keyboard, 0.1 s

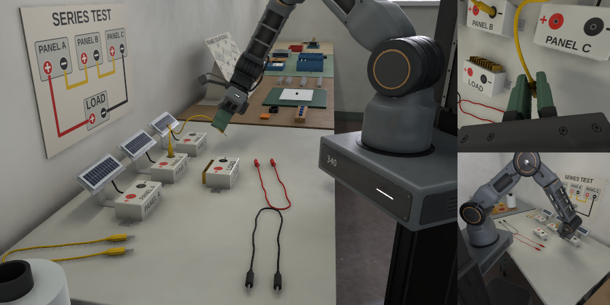R -30 338 1097, -47 78 -41, -21 35 91, 11. Base. Camera 427, 0 36 93, 100 1 0

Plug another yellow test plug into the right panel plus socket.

> a9 r6 w3 i1 e1 j8 x11
